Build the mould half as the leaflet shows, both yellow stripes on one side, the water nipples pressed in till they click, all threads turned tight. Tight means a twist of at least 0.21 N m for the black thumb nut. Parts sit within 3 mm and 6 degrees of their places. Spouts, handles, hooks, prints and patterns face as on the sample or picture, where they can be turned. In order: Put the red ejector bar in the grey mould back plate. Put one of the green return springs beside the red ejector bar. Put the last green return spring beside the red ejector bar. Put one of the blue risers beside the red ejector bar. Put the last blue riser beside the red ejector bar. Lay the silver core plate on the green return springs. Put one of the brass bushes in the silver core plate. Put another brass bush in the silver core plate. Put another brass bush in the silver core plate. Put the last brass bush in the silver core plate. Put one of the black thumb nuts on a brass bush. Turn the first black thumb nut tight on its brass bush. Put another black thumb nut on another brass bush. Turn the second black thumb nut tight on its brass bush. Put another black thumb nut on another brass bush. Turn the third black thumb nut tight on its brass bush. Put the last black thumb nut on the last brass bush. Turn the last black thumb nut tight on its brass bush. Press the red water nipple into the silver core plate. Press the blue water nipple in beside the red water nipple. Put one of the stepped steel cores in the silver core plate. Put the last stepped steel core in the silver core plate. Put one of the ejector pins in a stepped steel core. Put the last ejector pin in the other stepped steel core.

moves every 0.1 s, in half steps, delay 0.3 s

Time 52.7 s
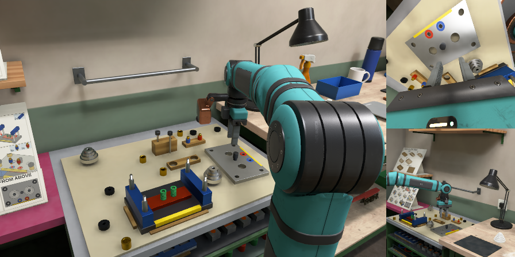C527 R541626471500600499518500402040

R504504500
hold
hold
hold
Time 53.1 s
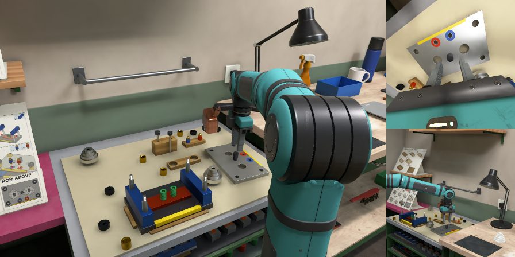C527 R544633474500600500524500403040

R501510498
R501526498
R501544498
R499550497
R499546497
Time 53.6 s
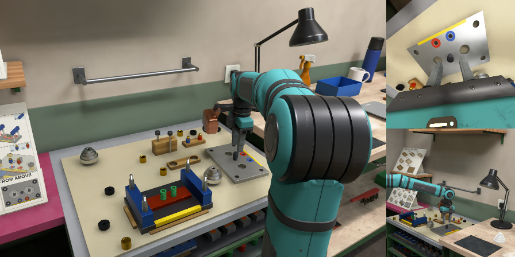C527 R545634474501600500524500403040

R499532497
R499518497
hold
hold
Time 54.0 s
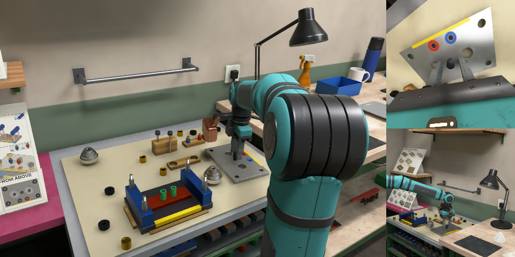C527 R544642474501600500524500403040

R501496498499500502460
hold
R501498498
hold
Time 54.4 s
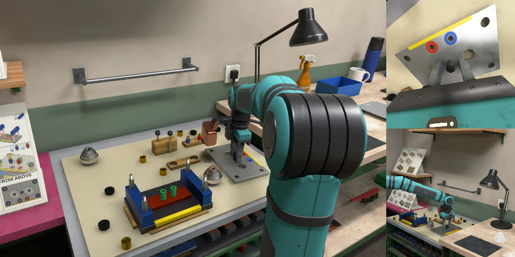C527 R544644474501600500524500403038

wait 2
R501482498
R499460497
R498422495500502500500
R492390488503506499500
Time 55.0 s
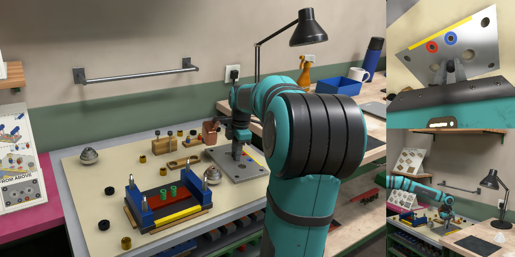C527 R544644474500600500524500403019

R481370475503516499500
R465374462502524501500
R453400449502534501500
R444430441502540501500
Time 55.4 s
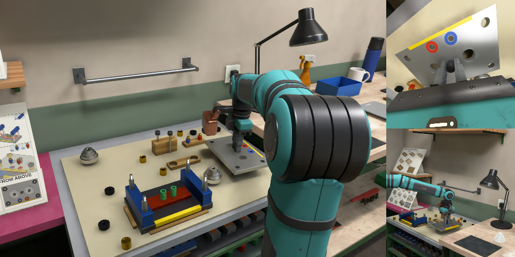C527 R543629472500600499520499402019

R439452436500544500500
R438460434500544500500
R440464435500544500500
R440462435502544501500
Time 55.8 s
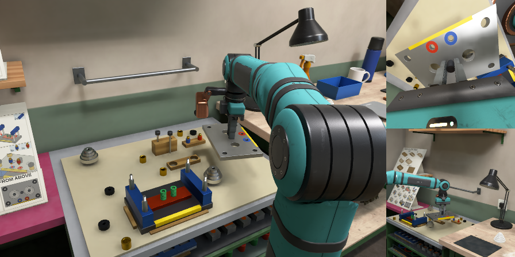C527 R533615463500600500496500400019

R440462435502544501500
R440462435500546500500
R438464434500544500500
R437464436500544500500
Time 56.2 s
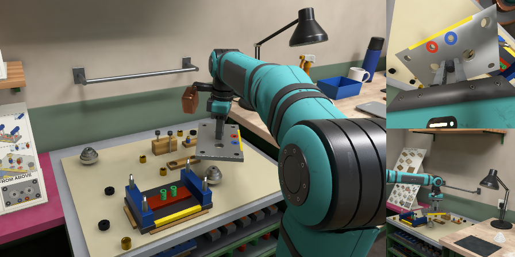C527 R523610451500600500468500405018

R437464436502544501500
R440462435502544501500
R440464435500544500500
R440470435500544500500
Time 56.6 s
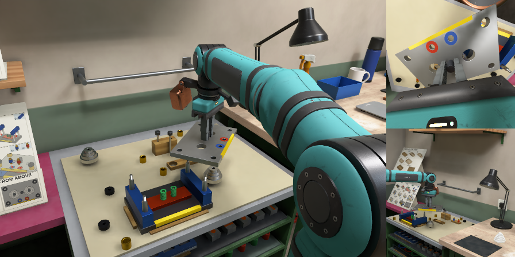C527 R511605440501600500442500419018

R437486436500544500500
R440502435499544502500
R441526437499544502500
R444546441500542500500
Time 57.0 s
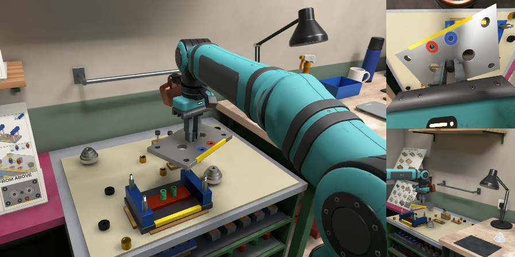C527 R500601429501600500421501438018

R455552450500534500500
R467544462500524500500
R480528477
R488512488500506500500
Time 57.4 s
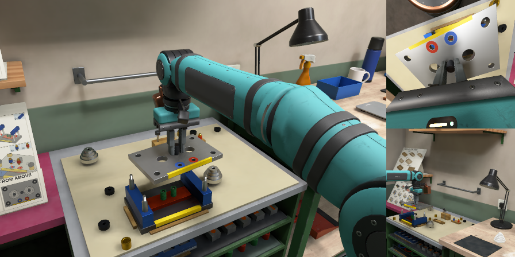C527 R490609418501600500408500461018

hold
R501494498502502501500
hold
hold
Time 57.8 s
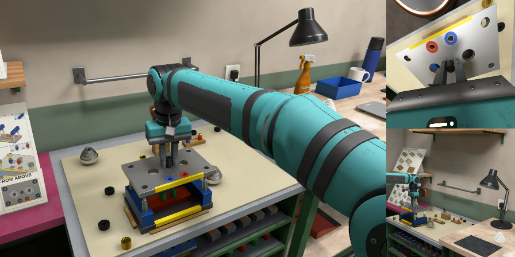C527 R487614415500600499406500467018

hold
R501492498
R502496496
R502502496
R502504496
R501504498
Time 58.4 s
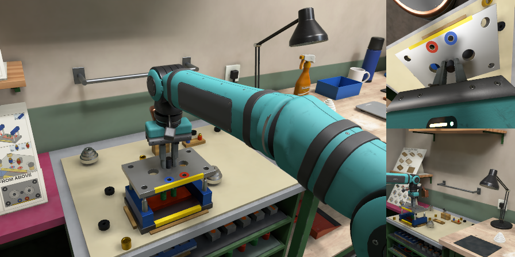C527 R487614416500600500405500467018

R501504498
R501504498
R501506498
R501504498
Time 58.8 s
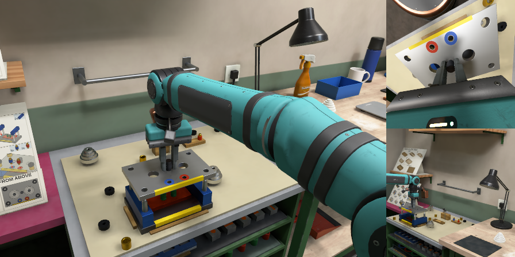C527 R487617415500600500405500467018

R501504498
R501504498
R501504498
R501504498
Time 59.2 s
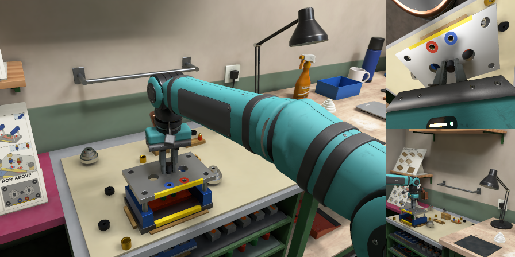C527 R487619415500600500405500467018

R501504498
R501506498
R501506498
R501504498
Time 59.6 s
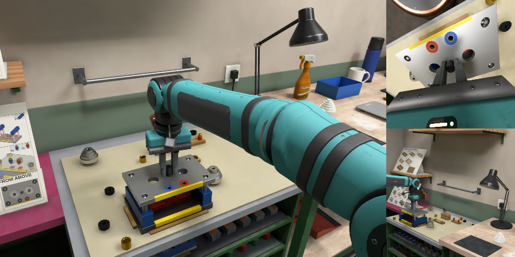C527 R487621415500600500405500467018

R501504498
R501504498
R501504498
R501504498
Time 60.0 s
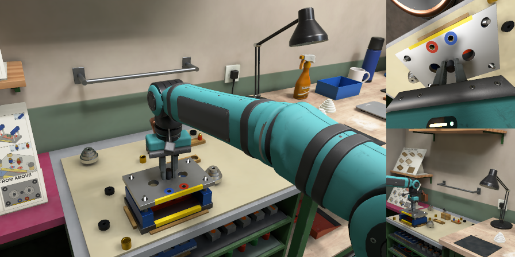C527 R487624415500600500405500467018

R501504498
R501506498
R501506498
R501504498
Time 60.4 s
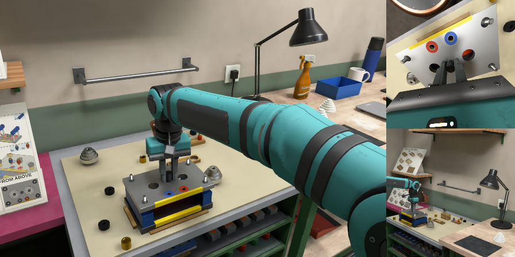C527 R487626415500600500405500467018

R501500498
R501498498
hold
hold
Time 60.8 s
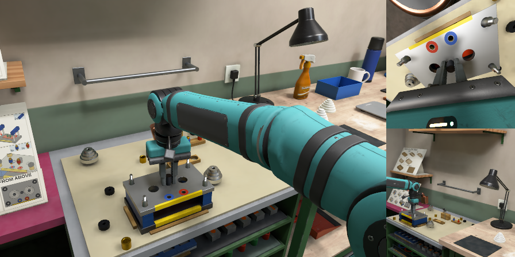C527 R487629415500600500405500467018

R501500498500500500511
hold
hold
hold
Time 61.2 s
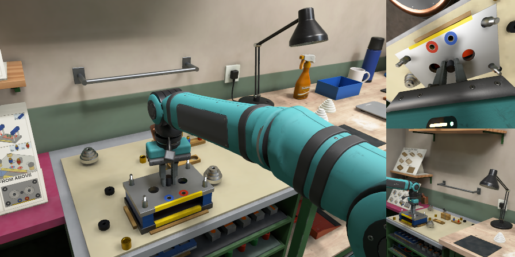C527 R487629415500600500405500467024

R503492499
R503478499
R500452496500492500500
R494424489500478500500
R482416467500454500515
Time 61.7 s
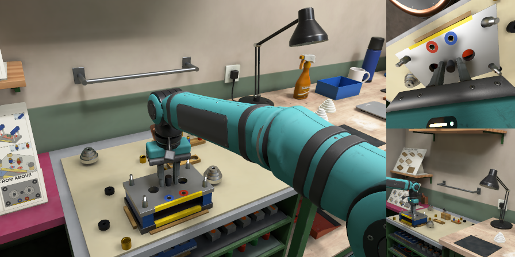C527 R487628415500600500405500467029

R464432439500428500500
R448458412500410500500
R439480399500404500500
R437498393497404501500
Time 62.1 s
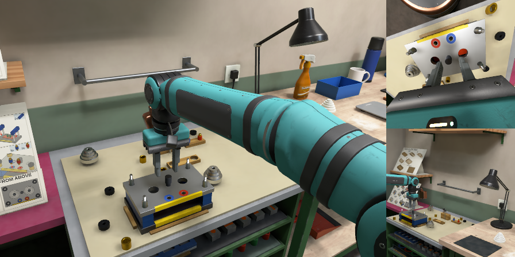C527 R484615411500600500416500445044

R437512393497404501500
R442536402497406501500
R451562415499410502500
R462586434499422502500
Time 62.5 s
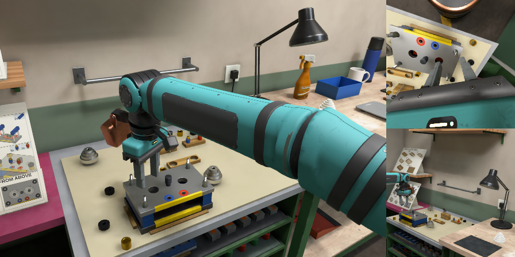C527 R473614392501600500462501407044

R475598453497436501500
R485592471497454501500
R492574483497474501500
R497548492499488502500
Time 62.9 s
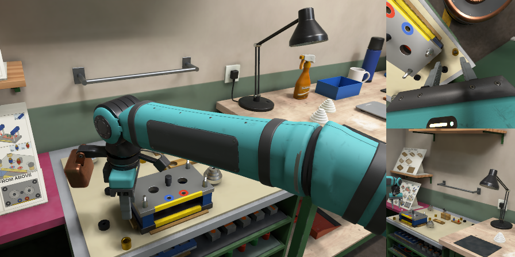C527 R465627380500600501512501401044

R500528496
hold
hold
hold
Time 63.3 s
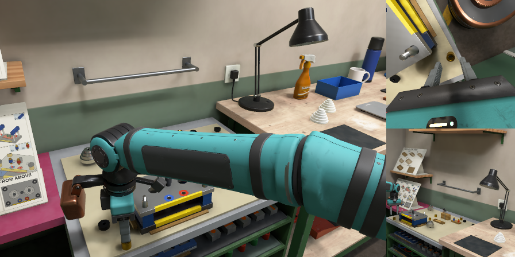C527 R464638378500600500524500403044

R500508500
R502520501
R502534501
R503542499
R501538498
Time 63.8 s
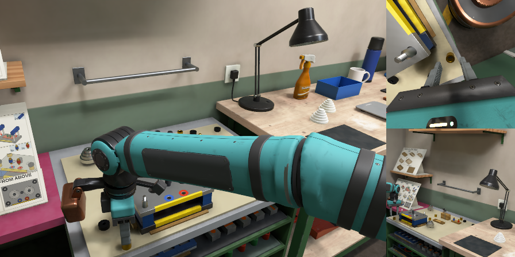C527 R464639378500600500524500403044

R501526498
R501512498
hold
hold
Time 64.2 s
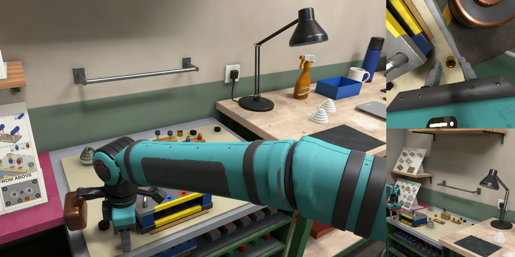C527 R464646378500600500524500403044

R501498498500500500460
R501498498500500500460
R503500499500500500470
hold
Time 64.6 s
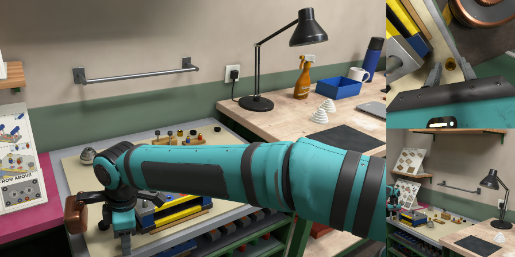C527 R464647378500600500524500403041

hold
hold
R502484501
R502464501
R505428504
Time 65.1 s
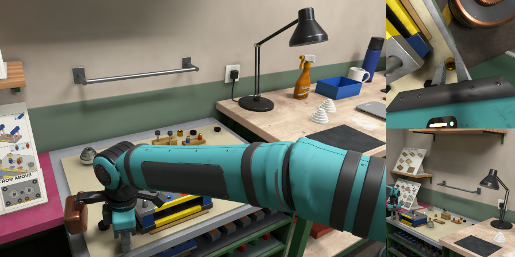C527 R464647378500600500524500403023

R508402511
R513382519
R518378528
R528394544
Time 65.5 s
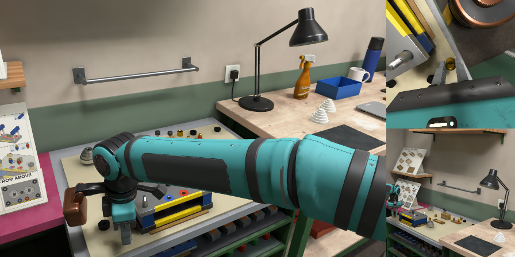C527 R465637379500600500524500403023

R539422558
R540462561
R535494552
R523510535
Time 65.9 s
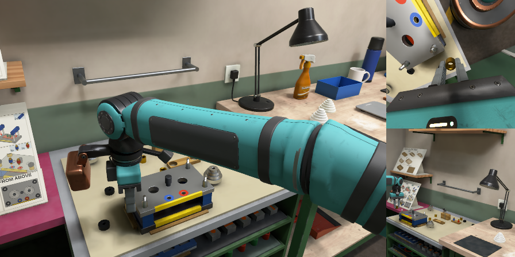C527 R469618386499600499524500403023

R514510518
R506506507
hold
R501500498
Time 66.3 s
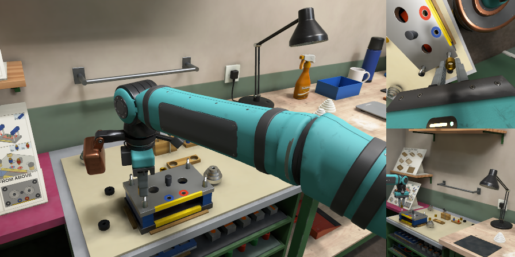C527 R474618393500600499524500403023

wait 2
R501500498
R501504498
R501508498
R501510498
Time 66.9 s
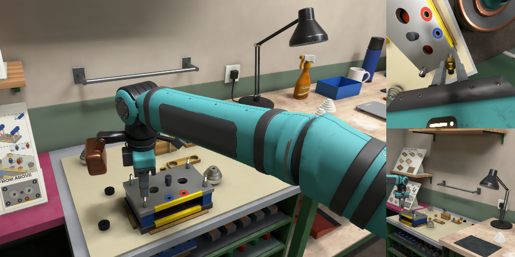C527 R474619393500600500524500403023

R501510498
R500510500
R502512501
R503512499
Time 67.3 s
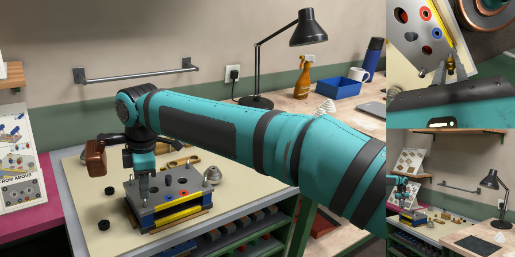C527 R474620393500600500524500403023

R503512499
R501510498
R501512498
R501512498
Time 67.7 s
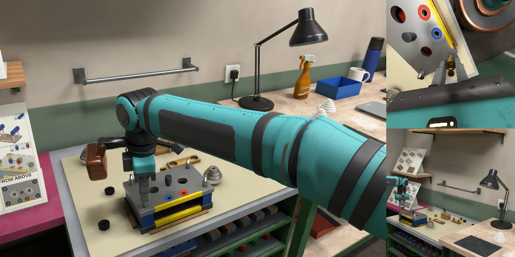C527 R474623394500600500524500403023

R501512498
R501510498
R501510498
R503510499
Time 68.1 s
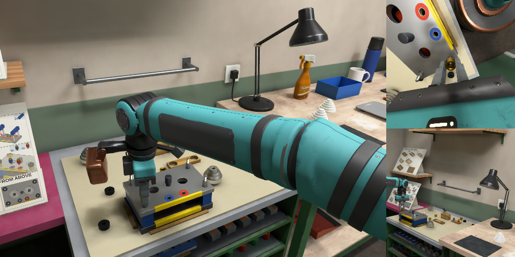C527 R474625393500600500524500403023

R503510499
R503510499
R501508498502500501511
hold
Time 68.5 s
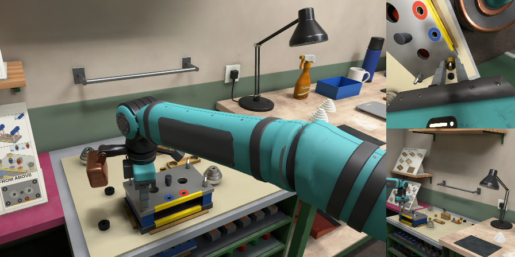C527 R474628393500600500524500403023

hold
hold
hold
hold
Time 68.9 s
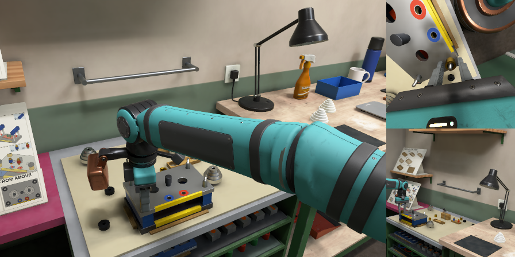C527 R474629393500600500524500403034

R502482501
R501464503
R504444520
R507438543500500500510
R509450579
R512472607
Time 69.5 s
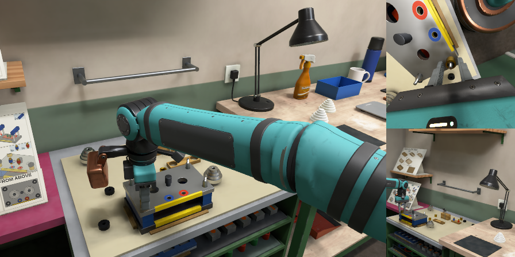C527 R474625394500600500524500403034

R515492624
R517506629
R518516627
R516524627
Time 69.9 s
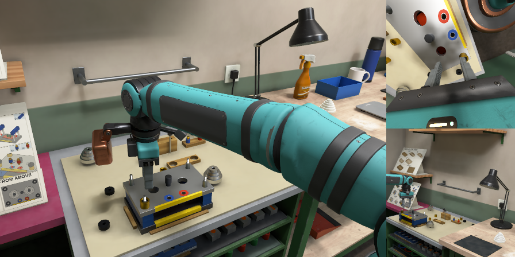C527 R475618409499600500524500403044

R515534624
R514542621
R514556608
R512566592
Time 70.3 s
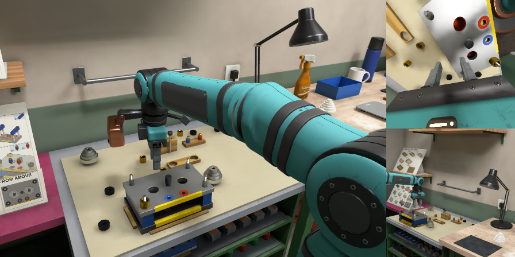C527 R478621432499600500524500403044

R509566561
R505556533
R501536512
R501520503
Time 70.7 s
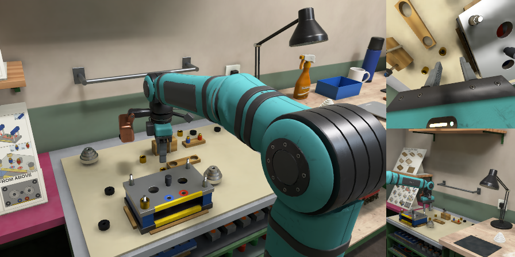C527 R480631451500600500524500403044

R501508498
hold
hold
hold
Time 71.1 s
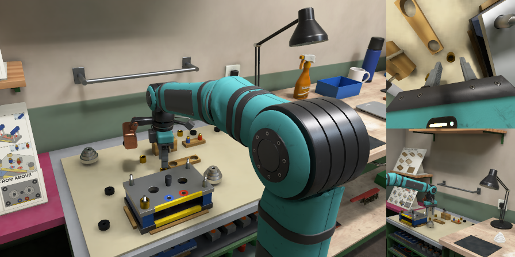C527 R480638454500600500524500403044

R501506498
R501518498
R501532498
R499540497
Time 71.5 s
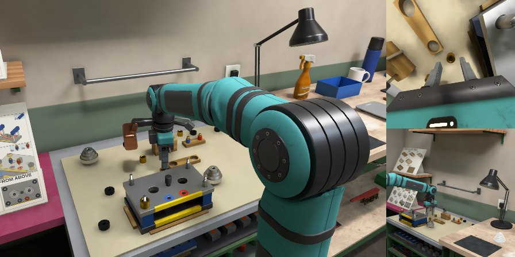C527 R480639454500600500524500403044

R499536497
R499526497
R501512498
hold
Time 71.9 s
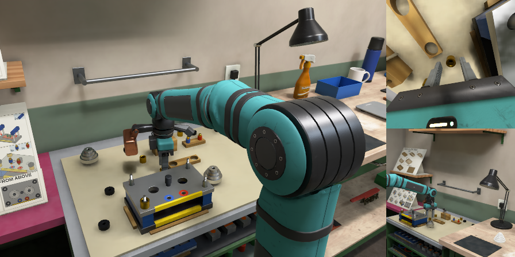C527 R480646454500600500524500403044

hold
R501498498500500500460
R501498498500500500460
R501498498500500500460
R499498497500500500477
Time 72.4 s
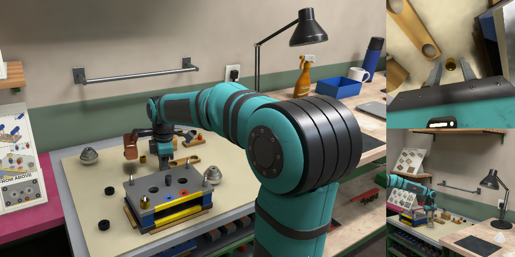C527 R480647454500600500524500403044

hold
hold
hold
hold
R501480498
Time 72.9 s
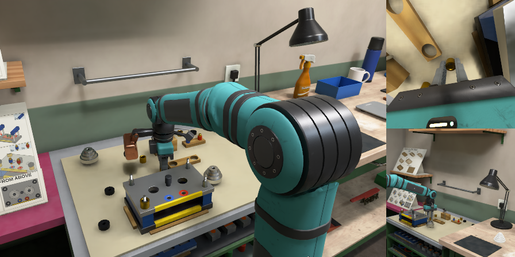C527 R480648454500600500524500403021

R504460495
R514428484
R525404470
R536388455
R543388445
R554400432
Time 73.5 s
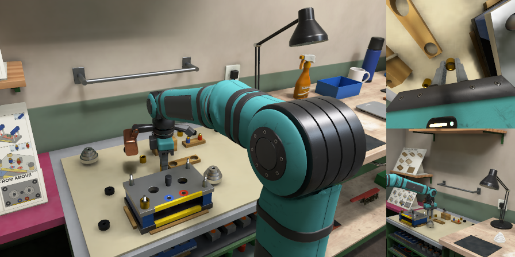C527 R482640453500600500524500403021

R565418422
R575444409
R583470402
R584492400
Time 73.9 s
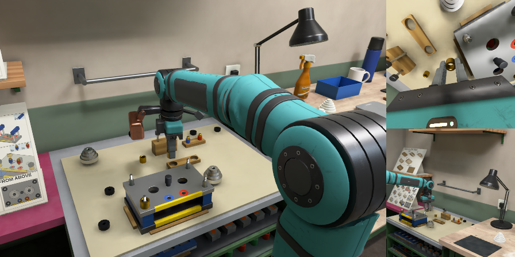C527 R490621443499600500524501403021

R579506407
R564512424
R546512444
R529508467
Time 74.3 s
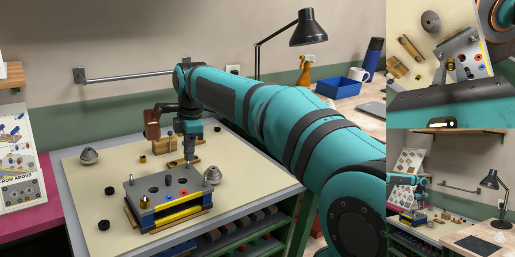C527 R505616426499600500524501403021

R516504481
R509502491
hold
hold
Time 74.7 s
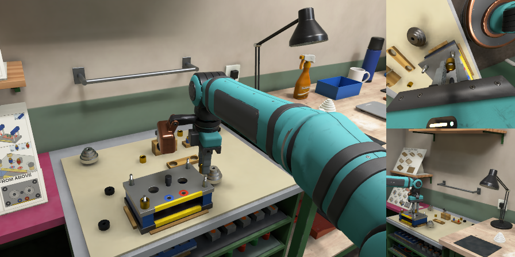C527 R512618416500600500524500403021

hold
R501500498
R503504499
R503508499
R503510499
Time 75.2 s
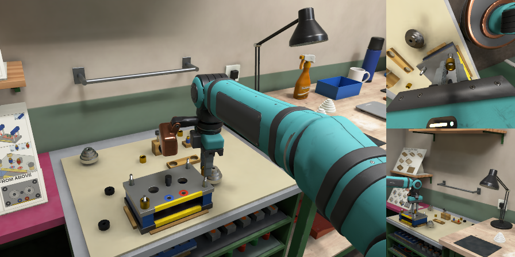C527 R513619416500600500524500403021

R503510499
R501510498
R501512498
R501512498
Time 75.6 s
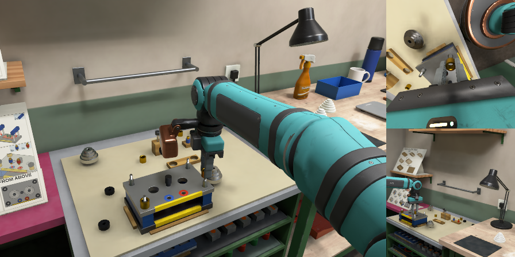C527 R513621416500600500524500403021

R501512498
R501512498
R501512498
R502510501
